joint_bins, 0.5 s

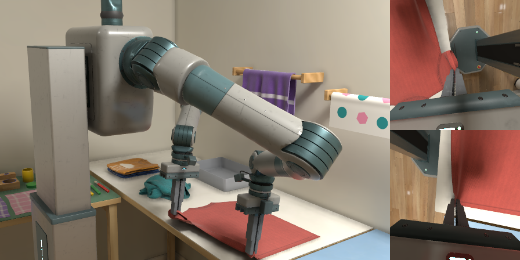R joints 44 62 -87 125 57 -76 -23, 335 -316 33, -14 1 -99, 99 0 -14, 4. L joints 73 5 -123 126 61 -70 38, 262 -7 64, -12 1 -99, -99 0 12, 4. Torso joints 819. Base. Camera -459 -1207 631, 54 82 -20, 83 -55 1

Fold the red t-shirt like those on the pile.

140 117 132 102 169 112 106 3 144 142 142 106 184 143 72 10 128 128 128 128
